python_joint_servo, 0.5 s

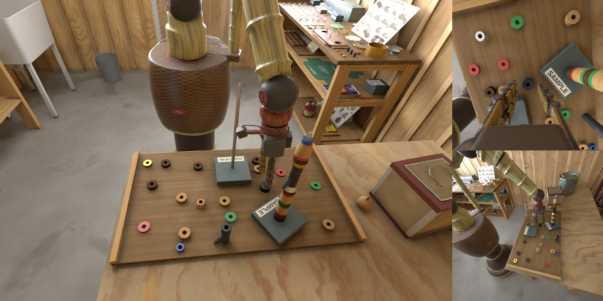R joints -36 31 31 79 6 37 -67, 531 392 76, -2 7 -100, 99 13 -1, 48. Torso joints 265. Camera 1018 332 622, -72 -10 -69, -18 98 4
arm.servo_j([-0.633, 0.544, 0.544, 1.382, 0.112, 0.645, -1.161])
arm.gripper.move(0.048)
torso.move(0.265)

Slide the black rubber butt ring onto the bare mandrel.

arm.servo_j([-0.634, 0.593, 0.560, 1.357, 0.114, 0.608, -1.207])
arm.gripper.move(0.028)
